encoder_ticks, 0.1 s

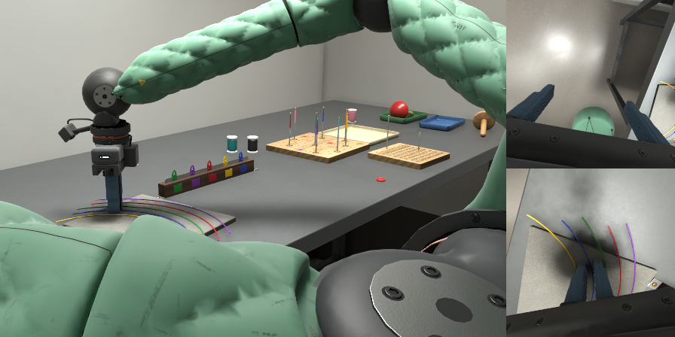R joints 115 22 -125 85 -63 69 5, 881 -76 22, 0 0 -100, 72 -70 0, 12. L joints 105 40 -92 85 100 -98 46, 877 237 168, 0 0 -100, 0 -100 0, 110. Torso joints 452. Camera -42 476 398, 69 -67 -28, -70 -72 1
3360,2302,623,3015,1327,2832,2099,12,3240,2505,996,3020,3189,938,2568,110,452

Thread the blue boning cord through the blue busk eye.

3358,2301,622,3013,1328,2832,2104,0,3239,2505,996,3020,3188,938,2568,110,452
